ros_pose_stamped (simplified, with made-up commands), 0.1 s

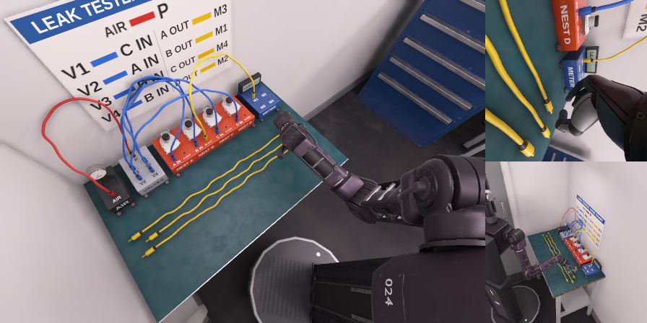R 256 -537 842, -43 -52 -74, 77 -64 0, 10, tips 14 24 90, 14 56 92, 5 37 62, -8 34 56, -18 32 50. Base. Camera 353 -13 1525, 5 -45 -89, -98 -19 4
pose: {position: {x: 0.2560, y: -0.5369, z: 0.8416}, orientation: {x: 0.845, y: 0.396, z: -0.327, w: 0.152}}
gripper: {position: 0.0098}
thumb: {thumb_x: 0.0140, thumb_y: 0.0238, thumb_z: 0.0900}
index: {index_x: 0.0144, index_y: 0.0555, index_z: 0.0918}
middle: {middle_x: 0.0052, middle_y: 0.0368, middle_z: 0.0623}
ring: {ring_x: -0.0083, ring_y: 0.0341, ring_z: 0.0556}
little: {little_x: -0.0178, little_y: 0.0324, little_z: 0.0503}
base: {forward: 0.0000, left: 0.0000, turn_left: 0.000}

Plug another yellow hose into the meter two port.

pose: {position: {x: 0.2546, y: -0.5385, z: 0.8311}, orientation: {x: 0.845, y: 0.396, z: -0.326, w: 0.152}}
thumb: {thumb_x: 0.0133, thumb_y: 0.0229, thumb_z: 0.0903}
index: {index_x: 0.0143, index_y: 0.0561, index_z: 0.0915}
middle: {middle_x: 0.0052, middle_y: 0.0366, middle_z: 0.0621}
ring: {ring_x: -0.0084, ring_y: 0.0342, ring_z: 0.0556}
little: {little_x: -0.0175, little_y: 0.0324, little_z: 0.0502}
base: {forward: -0.0001, left: 0.0002, turn_left: 0.000}
